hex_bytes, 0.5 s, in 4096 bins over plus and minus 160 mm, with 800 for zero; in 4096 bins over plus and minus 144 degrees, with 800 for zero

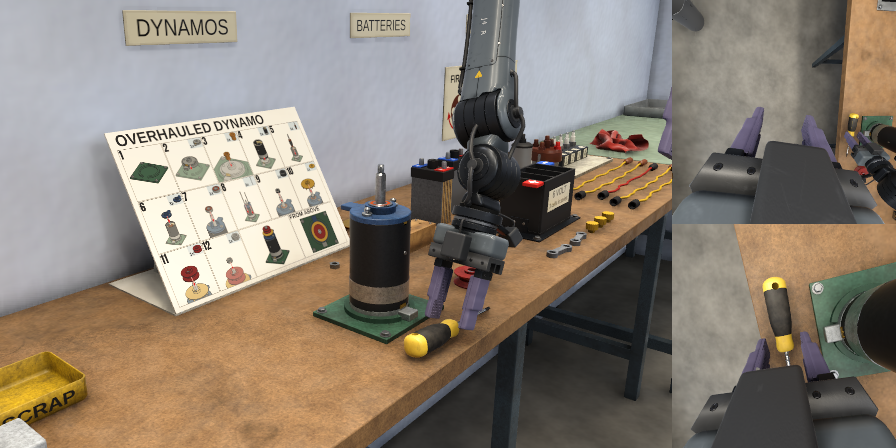R 160 395 825, -26 92 -29, -73 1 68, 46. L 310 101 519, -27 94 -23, -63 0 77, 56. Base. Camera 427, 0 30 95, 100 1 0

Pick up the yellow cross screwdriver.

7C38038827FC8007FDFFF80080080080080080066F800800800
